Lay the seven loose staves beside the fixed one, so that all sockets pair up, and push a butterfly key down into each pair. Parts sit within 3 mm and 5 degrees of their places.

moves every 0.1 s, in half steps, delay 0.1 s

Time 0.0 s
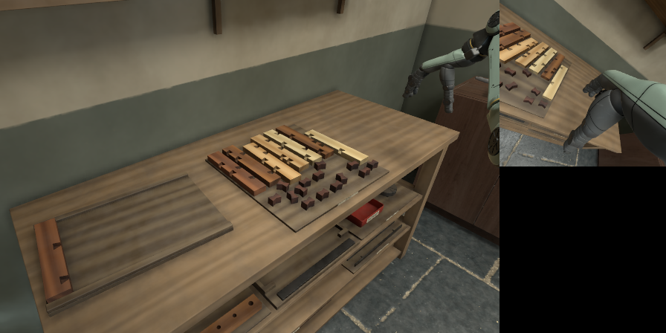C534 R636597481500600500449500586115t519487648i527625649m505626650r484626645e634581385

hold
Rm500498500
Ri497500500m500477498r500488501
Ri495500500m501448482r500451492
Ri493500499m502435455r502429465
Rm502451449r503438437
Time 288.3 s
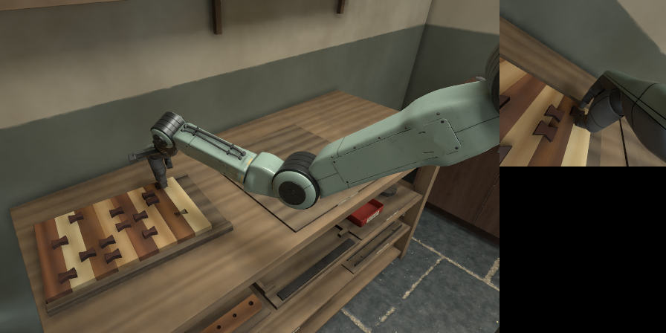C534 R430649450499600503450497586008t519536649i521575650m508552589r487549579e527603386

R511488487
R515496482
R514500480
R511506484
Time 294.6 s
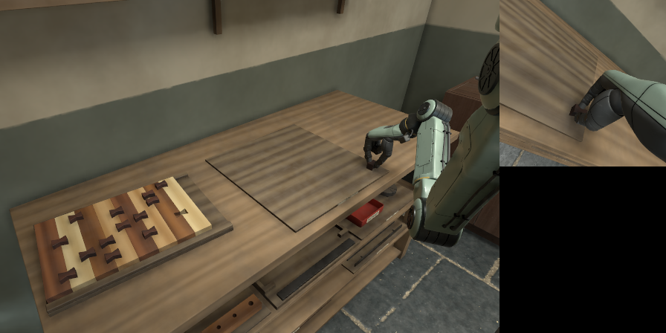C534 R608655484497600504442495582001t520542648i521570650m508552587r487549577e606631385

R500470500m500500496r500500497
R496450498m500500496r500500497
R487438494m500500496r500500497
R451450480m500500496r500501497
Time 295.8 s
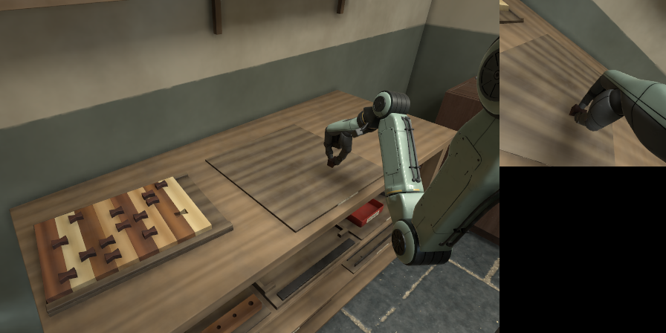C534 R565641466498600504445495583001t520542648i521570650m508554578r487551569e593635372

R392500455498502501500
R392500455
R392500455
R389500454501500502500
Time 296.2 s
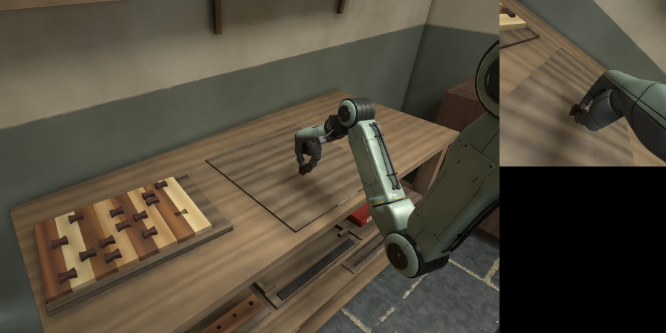C534 R540641456498600504446496584001t520542648i521570650m508554578r487551569e589636368

R388500452501502502500
R388500452
R387500453
R387500453499500503500
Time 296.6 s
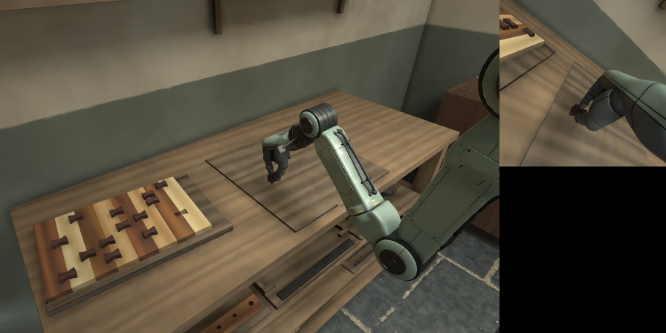C534 R515641445498600505447495584001t520542648i521570650m508554578r487551569e582635367

R388500452499502503500
R388500452
R387500453
R387498453
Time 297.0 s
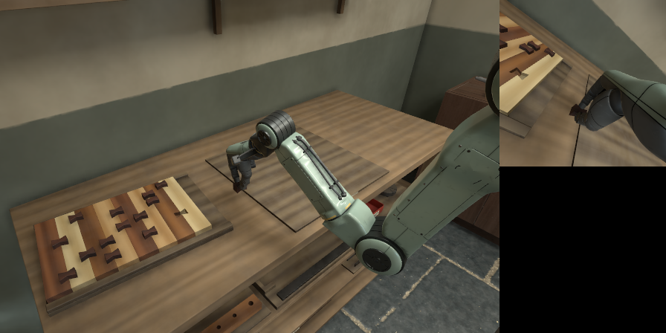C534 R490641435498600505448495585001t520542648i521570650m508554578r487551569e570633369

R388498452500502500500
R389500454
R393502456
R426508469499500503500
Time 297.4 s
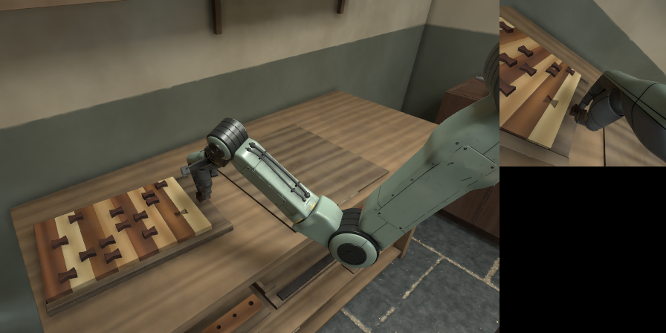C534 R464641424499600505448495586001t520542648i521570650m508554578r487551569e554627369

R463516485
R485518495
R491516496
R494512497
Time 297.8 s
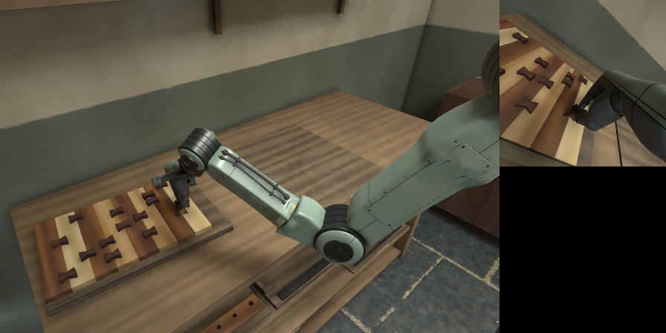C534 R453644419498600504449495586001t520542648i521570650m508554578r487551569e547624368

R495508499
hold
R500500500
hold
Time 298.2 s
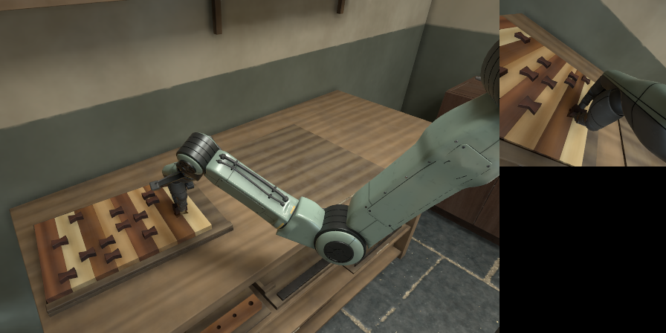C534 R452646419498600504449495586001t520542648i521570650m508554578r487551569e547624368

hold
hold
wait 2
R501504502501502502500
R501510502504502502500
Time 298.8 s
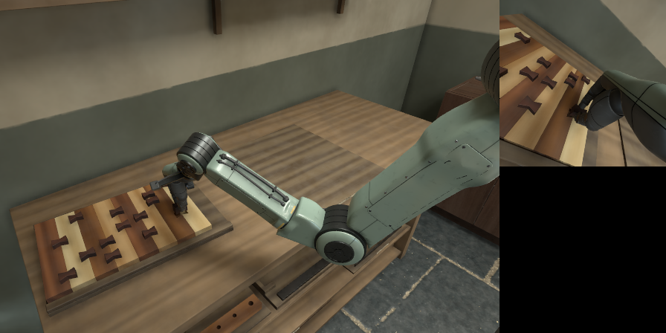C534 R452646419497600504449495586001t520542648i521570650m508554578r487551569e547624368

R500512500
R500510500
R500506500
R500506500
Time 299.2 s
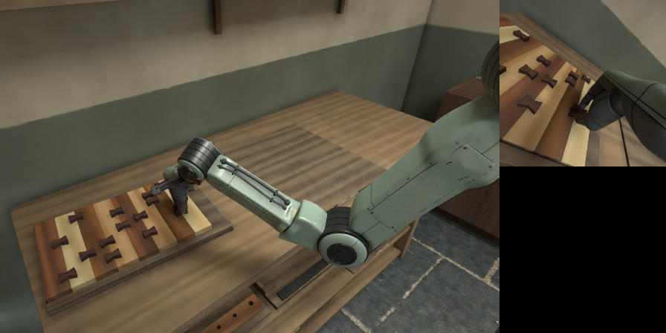C534 R452648419496600506449493586001t520542648i521570650m508554578r487551569e549625367

R500508500
R500508500
R500504500
R500502500
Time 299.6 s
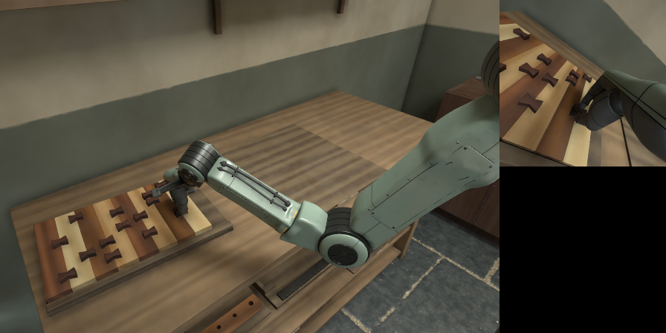C534 R451650419496600506449493586001t520542648i521570650m508554578r487551569e549625367

hold
hold
Rt501505499i501496499
Rt500502500i500498500
Rt500499500i500501500
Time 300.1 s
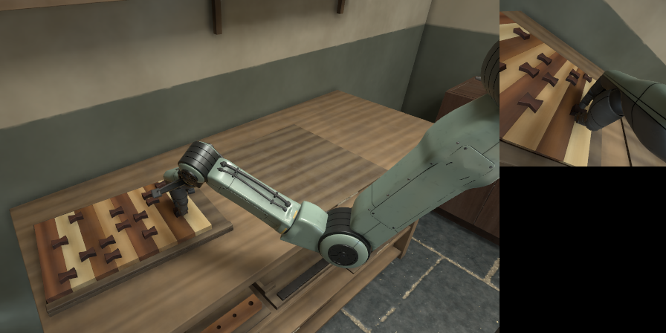C534 R451650419496600506449493586001t520542648i521570650m508554578r487551569e549625367

hold
Rt500499500
Rt500499500i500501500
Rt500497500i499503500
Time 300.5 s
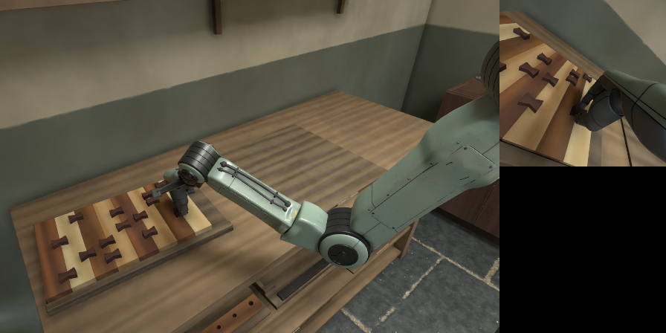C534 R451650419496600506449493586003t519540649i521571650m508554578r487551569e549625367

Rt500496500i499504500
Rt500498500m500500502r500499503
Rt500499500m500499506r500499506
Rm500500505r500499507
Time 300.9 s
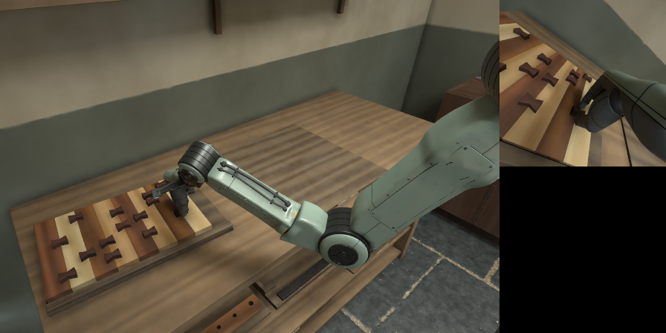C534 R451650419496600506449493586008t519537649i521575650m508554578r487550569e549625367

Rm499501505r500499507
Rm499501504r500499505
Rm500500503
Rm500500503
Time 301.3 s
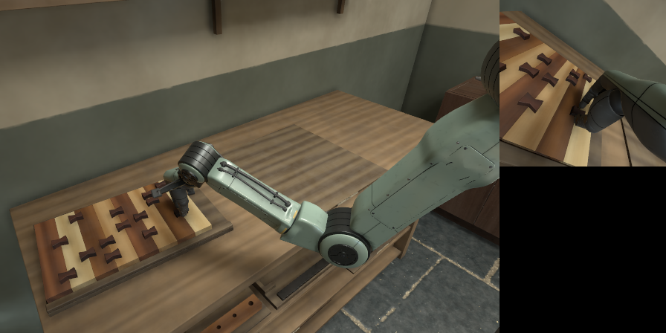C534 R451650419496600506449493586008t519537649i521576650m508554585r487549578e549625367

R500498500m500500502r500500501
R500492500m500500502
R502486499
R507488491m500499502
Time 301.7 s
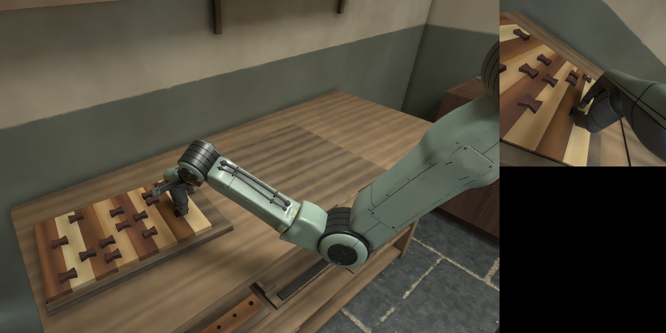C534 R451649419496600506449493586008t519537649i521576650m508553588r487548580e549625367

R513492483
R517498481
R513502483
R507508489
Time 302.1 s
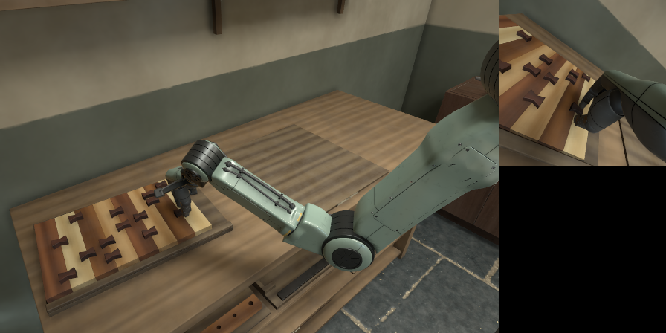C534 R454647415496600506449493586008t519537649i521576650m508552589r487548580e551626366

R502510496
hold
hold
R500494500
R500482500t500498500i500502500
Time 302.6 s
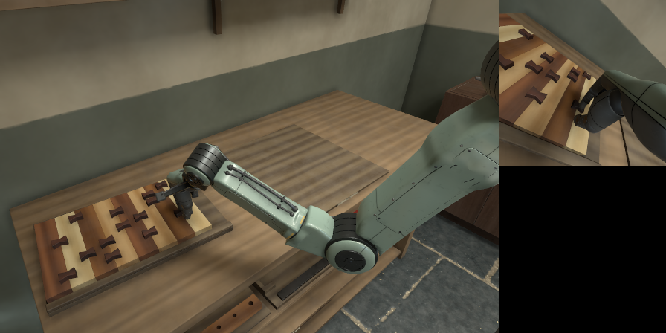C534 R455648414496600506449493586008t519537649i521575650m508552589r487548580e552627365

R497464499t500495500i499505500
R493448500t500498500i500501500
R479434496499500498500t500496500i499504500
R465422495496500498500t500495500i499506500
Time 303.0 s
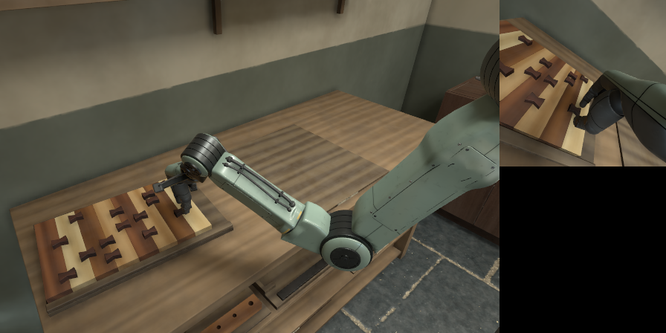C534 R454641414496600506449493586013t519534649i520578650m508553590r487548580e549625366

R459420494496500498500t500491500i499509500
R459426494496500498500t500489500i499511500
R472450496t501488500i500511500
R486472496t501491500i500509500
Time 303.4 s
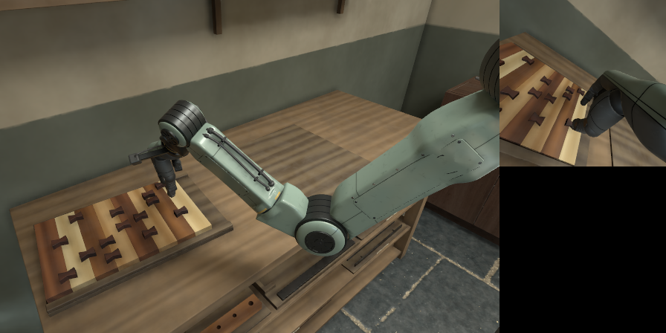C534 R446624413498600503449496586024t519526649i520586650m508553590r487548580e535616368

R492484498t500494500
R492486498
R493488500
R496492500
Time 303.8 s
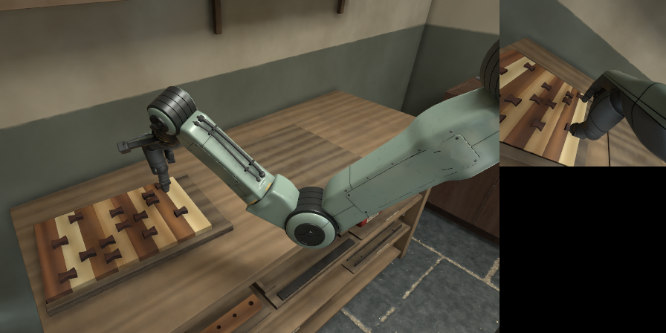C534 R443619412498600503449496586038t520517649i520595650m508553590r487548580e531613369

hold
hold
R500500500
hold
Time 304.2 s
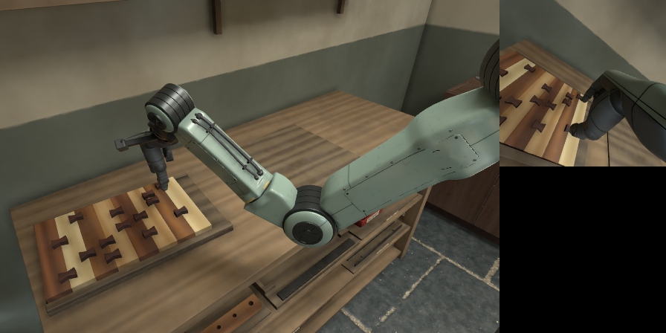C534 R443618412498600503449496586038t519517649i520595650m508553590r487548580e530612369

hold
hold
hold
hold
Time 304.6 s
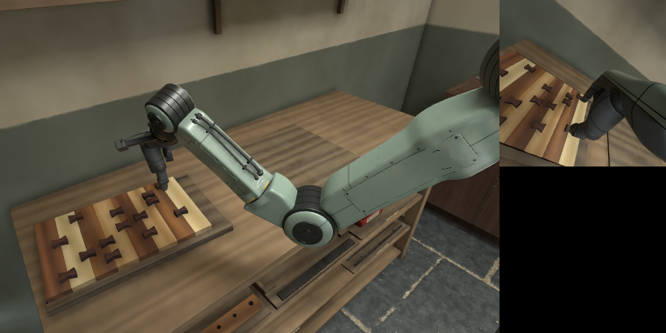C534 R443618412498600503449496586038t519517649i520595650m508553590r487548580e530612369

hold
hold
hold
hold
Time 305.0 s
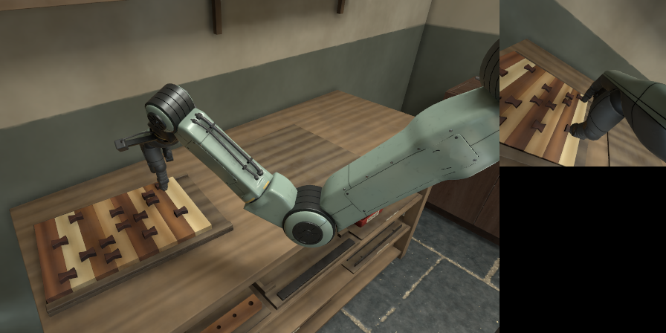C534 R443618412498600503449496586038t519517649i520595650m508553590r487548580e530612369

done
